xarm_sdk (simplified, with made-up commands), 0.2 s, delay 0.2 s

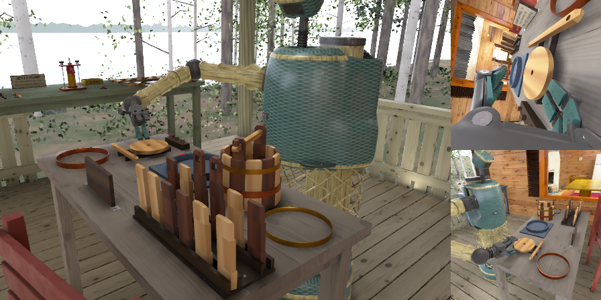R 716 -96 861, -17 95 -26, 5 -26 -96, 80. Base. Camera 734 1447 1271, -23 -92 -32, -97 24 1
arm.set_servo_cartesian([716.3, -96.1, 860.6, -105.3, -0.1, 10.3])
arm.set_gripper_position(606)
base.move(0.0, 0.0, 0.0)

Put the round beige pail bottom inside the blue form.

arm.set_servo_cartesian([713.7, -82.0, 838.9, -105.3, -0.1, 10.3])
